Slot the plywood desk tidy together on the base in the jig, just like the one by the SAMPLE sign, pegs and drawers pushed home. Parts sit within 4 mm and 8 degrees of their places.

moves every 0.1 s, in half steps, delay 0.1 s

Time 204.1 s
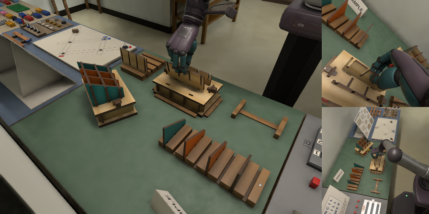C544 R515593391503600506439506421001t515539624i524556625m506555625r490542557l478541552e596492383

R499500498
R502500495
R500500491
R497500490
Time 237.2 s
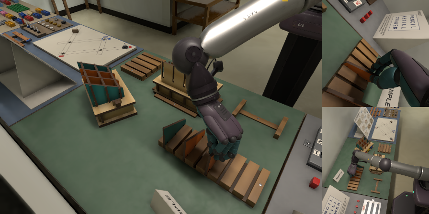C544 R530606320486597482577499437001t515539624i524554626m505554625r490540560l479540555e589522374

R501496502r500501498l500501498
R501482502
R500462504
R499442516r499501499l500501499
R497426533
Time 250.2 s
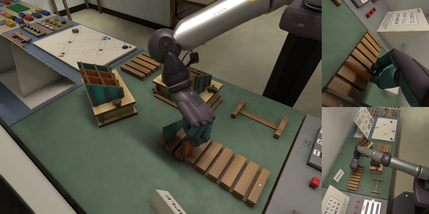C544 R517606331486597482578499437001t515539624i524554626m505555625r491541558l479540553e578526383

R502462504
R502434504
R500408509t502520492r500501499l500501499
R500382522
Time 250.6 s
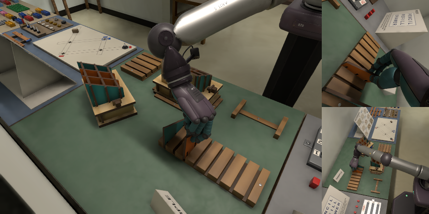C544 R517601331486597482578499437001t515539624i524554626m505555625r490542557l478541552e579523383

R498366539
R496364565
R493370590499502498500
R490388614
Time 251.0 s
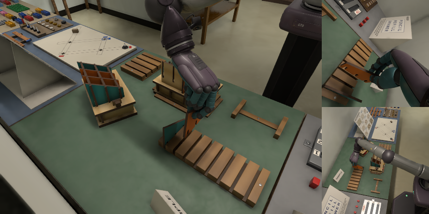C544 R516582336486597482578500437001t514539624i524554626m505555625r490542556l478542551e582511384

R489408630
R488432644499500498500
R488450653498498496500
R487472660
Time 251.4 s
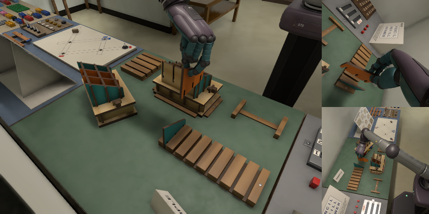C544 R514566355486597481577499436001t514539624i524554626m505555625r490542556l478542551e583499390

R487490660
R488510649498500496500
R490524632
R493534599
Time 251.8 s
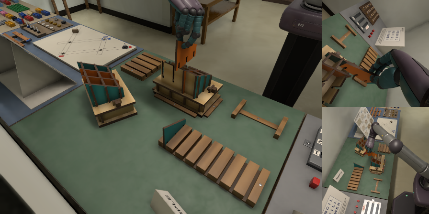C544 R512563380488597480578497437001t514539624i524554626m505555625r490542556l478542551e580494398

R496536565
R500526534
hold
hold
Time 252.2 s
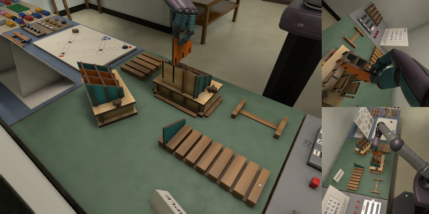C544 R511569392489597479577496437001t514539624i524554626m505555625r490542556l478542551e576496402

hold
hold
R501510502500504500500
R501520502500506500500
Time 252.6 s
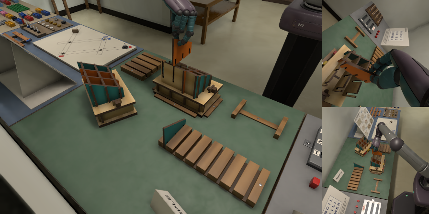C544 R511569393489597480577496437001t514539624i524554626m505555625r490542556l478542551e576497402

R501532502
R501534502
R503528501
hold
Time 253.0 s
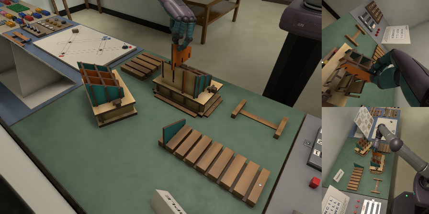C544 R511574393488597480576496435001t514539624i524554626m505555625r490542556l478542551e575498402

hold
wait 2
R501500502
R501504502
R501508502
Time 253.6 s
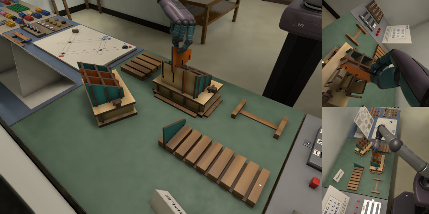C544 R511576393488597480576496435001t514539624i524554626m505555625r490543556l478542551e575499401

R503510501t503520492i497488495m500490495
R503512501
R503514501
R502514499
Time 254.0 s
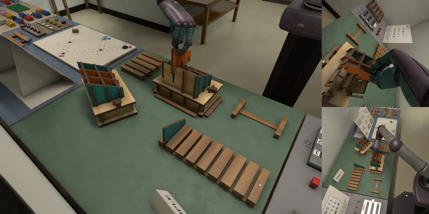C544 R511577393488597480576496435000t514539624i524554626m505555625r490542556l478542551e574500401

R503514501
R503514501
R503514501
R503514501
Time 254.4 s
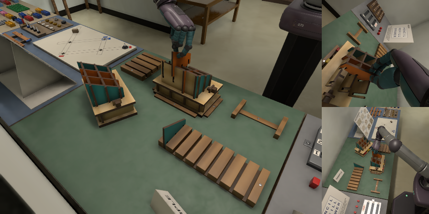C544 R511580393488597480576496435000t514539624i525554626m506555625r490542556l478542551e574501401

R501514502
R501514502
R501514502
R502514499i496487494
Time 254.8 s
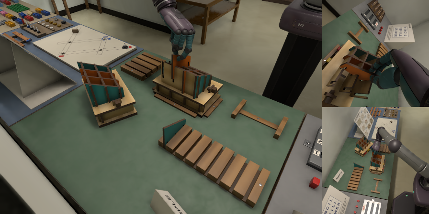C544 R511582393488597480576496435000t514539624i525554626m506555625r490542556l478542551e573502401

R503514501
R503514501
R503512501
R503510501
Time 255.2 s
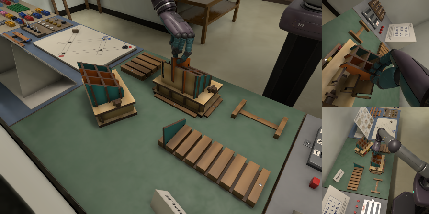C544 R511585393488597480576496435000t514539624i524553625m506555625r490542556l478542551e573503401

R503508501
R503506501
R503506501
R501506502
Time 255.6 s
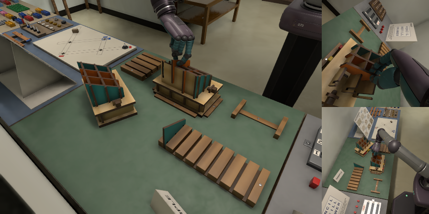C544 R511587393488597480576496435000t514539624i524553625m506555625r490542556l478542551e572504400

R501508502
R501510502
R503512501
R503514501
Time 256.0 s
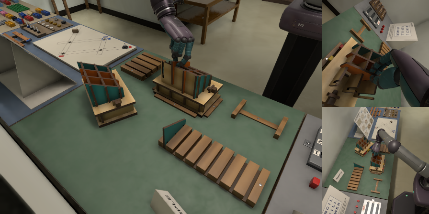C544 R511588393488597480576496435000t514539624i524553625m505555625r490543556l478542551e572505400

R503514501
R503512501
R501510502
R501508502
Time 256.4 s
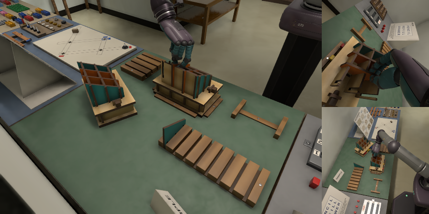C544 R511590393488597480576496435000t514539624i524553625m505555625r490543556l478542551e572506400

hold
hold
hold
R503500501
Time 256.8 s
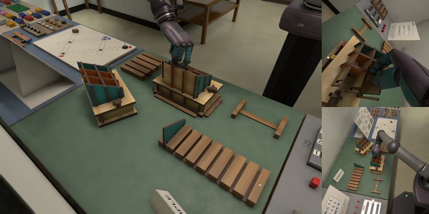C544 R511592393488597480576496435000t514539624i524553625m505555625r490542556l478542551e571507400

R503504501501502502500t503515494i498491496m500493496
Rt501505499i499497499m500497499
Rt500499500i500501500m500501500
Rt500497500i500503500m500503500
Rt500496500i500505500m500505500
